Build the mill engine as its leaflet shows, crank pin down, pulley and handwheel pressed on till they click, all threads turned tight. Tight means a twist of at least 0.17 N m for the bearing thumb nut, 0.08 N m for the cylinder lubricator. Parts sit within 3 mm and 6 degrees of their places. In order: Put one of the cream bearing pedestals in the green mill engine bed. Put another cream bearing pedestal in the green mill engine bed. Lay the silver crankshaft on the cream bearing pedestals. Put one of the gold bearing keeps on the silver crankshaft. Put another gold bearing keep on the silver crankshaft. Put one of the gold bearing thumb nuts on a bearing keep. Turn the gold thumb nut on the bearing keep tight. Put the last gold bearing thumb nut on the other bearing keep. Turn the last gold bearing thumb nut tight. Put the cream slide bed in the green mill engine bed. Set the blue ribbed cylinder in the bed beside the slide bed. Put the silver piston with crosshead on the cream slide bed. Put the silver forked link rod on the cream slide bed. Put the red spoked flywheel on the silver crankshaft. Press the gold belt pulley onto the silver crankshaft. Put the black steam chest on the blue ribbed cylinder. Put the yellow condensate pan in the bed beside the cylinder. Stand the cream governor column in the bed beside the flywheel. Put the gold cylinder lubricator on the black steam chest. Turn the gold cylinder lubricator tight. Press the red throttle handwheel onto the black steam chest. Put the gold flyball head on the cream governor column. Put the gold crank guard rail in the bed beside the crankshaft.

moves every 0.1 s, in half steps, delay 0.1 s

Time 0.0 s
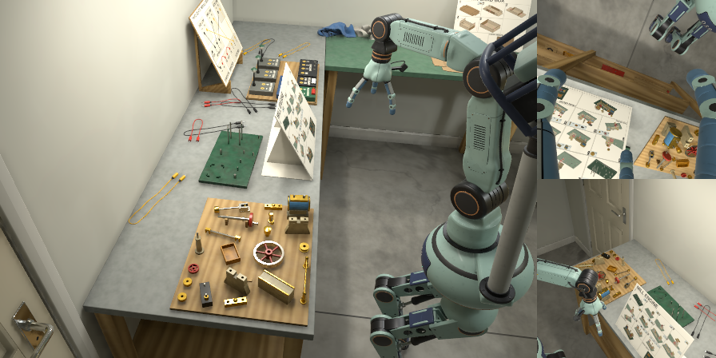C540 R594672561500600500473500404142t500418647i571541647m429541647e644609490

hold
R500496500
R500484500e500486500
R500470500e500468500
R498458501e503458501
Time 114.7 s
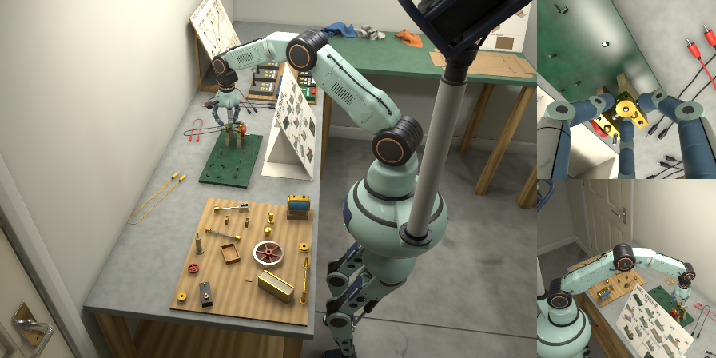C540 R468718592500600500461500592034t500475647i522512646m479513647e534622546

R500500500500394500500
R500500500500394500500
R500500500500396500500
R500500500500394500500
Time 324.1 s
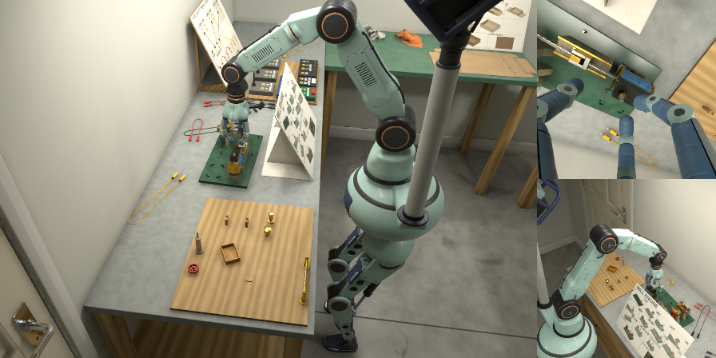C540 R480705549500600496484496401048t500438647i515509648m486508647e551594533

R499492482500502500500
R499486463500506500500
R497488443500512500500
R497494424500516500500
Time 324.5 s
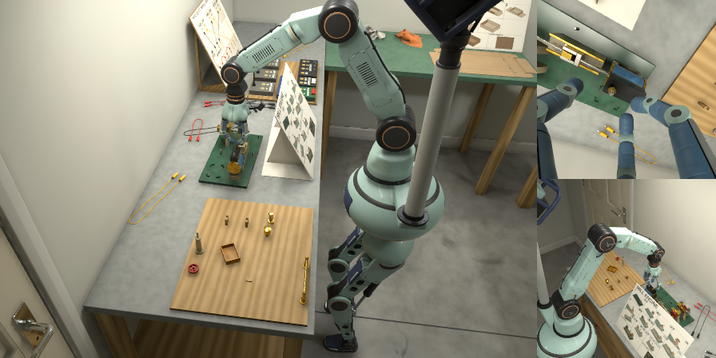C540 R480703543500600496480496402044t500438647i512507647m489506647e552594532

R493500405500522500500
R491506389499530498500
R494514382499536498500
R495520379499538498500
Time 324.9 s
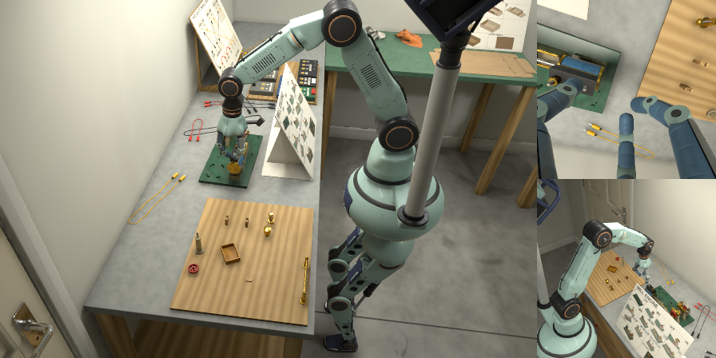C540 R479704521500600497462497408044t500438647i512507647m489506647e552593524

R495524379500542500500
R493528380500544500500
R493530380499544498500
R494534382499542498500
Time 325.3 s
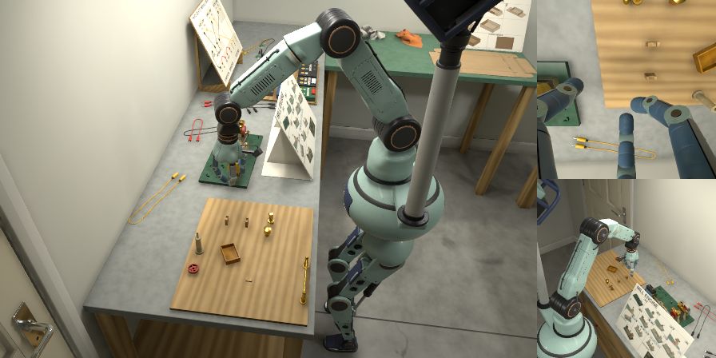C540 R478709495500600499434499425044t500438647i512507647m489506647e548596513

R492538382498542501500
R493540386498540501500
R494544392500536500500
R496546398500530500500
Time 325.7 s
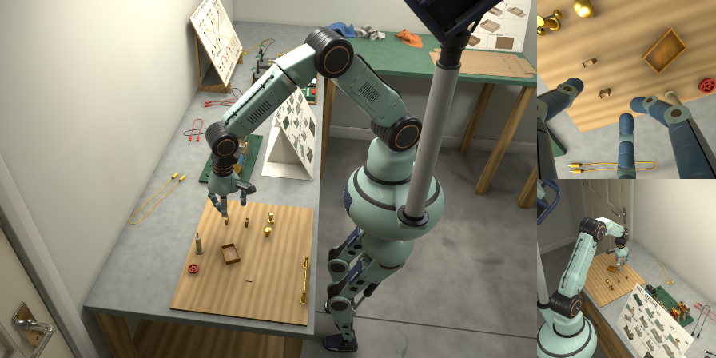C540 R476718469500600500414500448044t500438647i512507647m489506647e542604500

R496544414498522501500
R495542433498518501500
R497534455498512501500
R498528469498506501500
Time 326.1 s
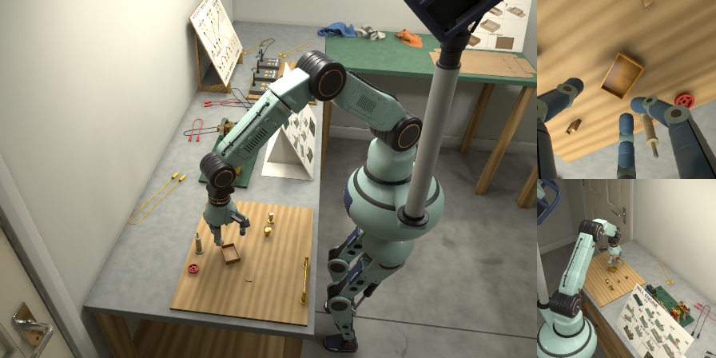C540 R476727452500600500407500463044t500438647i512507647m489506647e538614488

R498516486
R499504496501502502500
hold
hold
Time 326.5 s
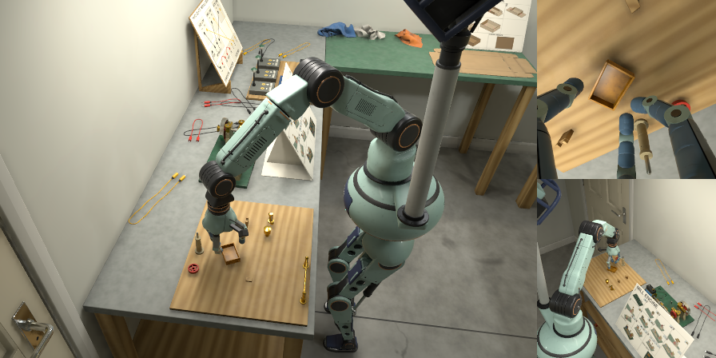C540 R475730449499600500406500465044t500438647i512507647m489506647e536617486

R501514502499498498500
R499528502
R498536501
R500536500
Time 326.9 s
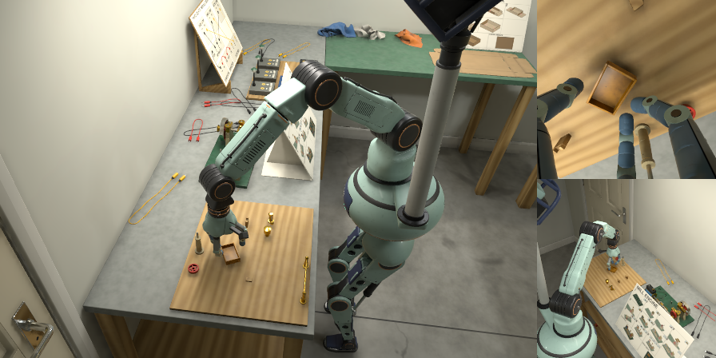C540 R475734449500600500406500465044t500438647i512507647m489506647e535618485

R500530500
R501522502
R500512500
hold
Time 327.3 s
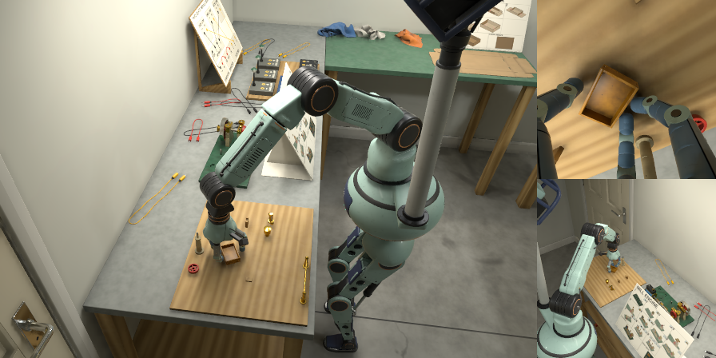C540 R475740449500600500406500465044t500438647i512507647m489506647e533622484

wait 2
Rt500510500i495497500m505497500
hold
Rt500508500i495497500m505497500
Rt500505500i495497500m505497500
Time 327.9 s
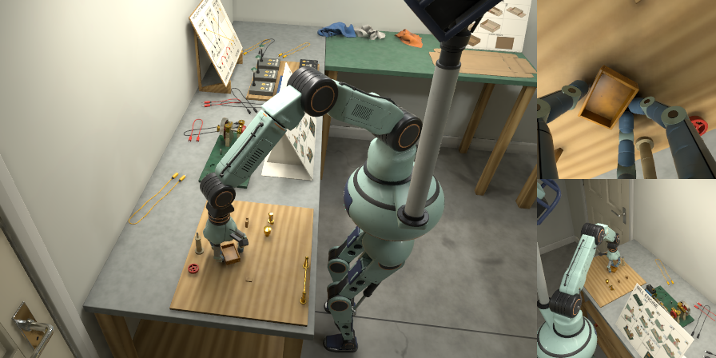C540 R475740449500600500406500465034t500445647i509505647m492505647e533622484

Rt500503500i497498498m504498498
Rt500507499i492495494m508495494
Rt500512499i487493491m513492490
Rt500512499i487493491m513492491
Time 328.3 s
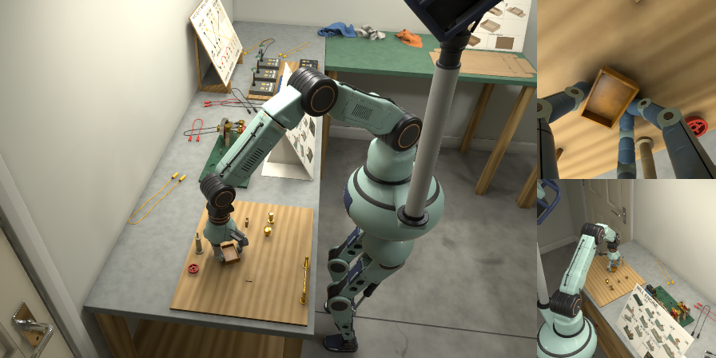C540 R475740449500600500406500465029t500447647i507504647m494504647e533622484

Rt500513499i486493492m514492491
hold
hold
R499482504
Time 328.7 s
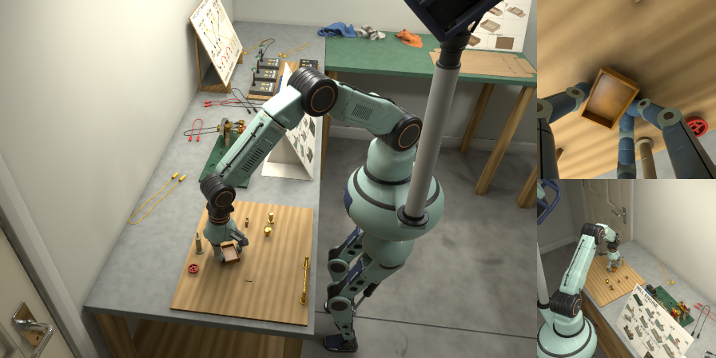C540 R475740449500600500406500465028t500448647i506503646m495503646e533622484

R495464514500502500500
R485454531498504501500
R476454550500506500500
R463458572500510500500
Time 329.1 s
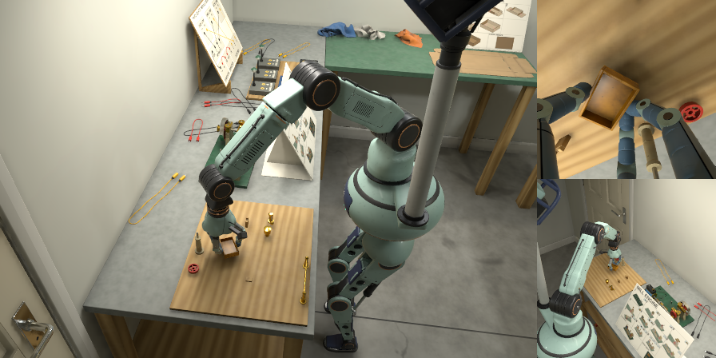C540 R474734452500600499406500466028t500448647i506503646m495503646e534618487

R453464589500512500500
R446474601500514500500
R444484608502518499500
R446492607502518499500
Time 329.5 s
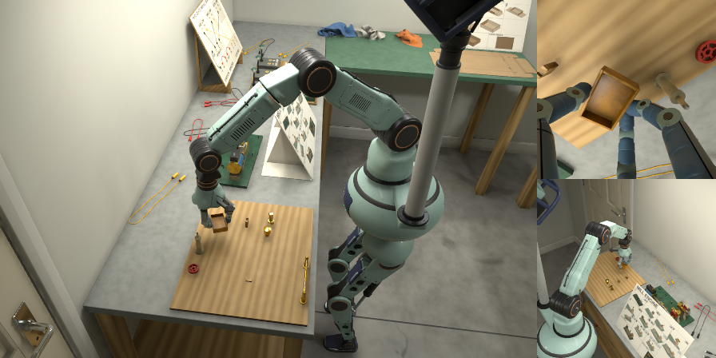C540 R463725474500600499403500476028t500448647i506503646m495503646e531616500

R448496609500518500500
R449502613501520502500
R453506614502520501500
R460508614502520499500
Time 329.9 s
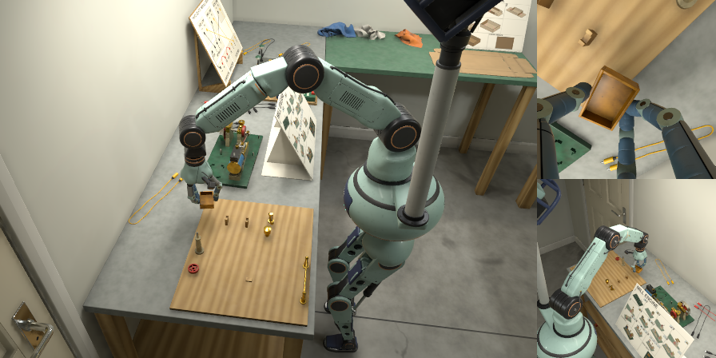C540 R452725495500600499401500489028t500448647i506503646m495503646e527619509

R464512615500520500500
R471516619501518502500
R485518616502516501500
R502518609502516499500
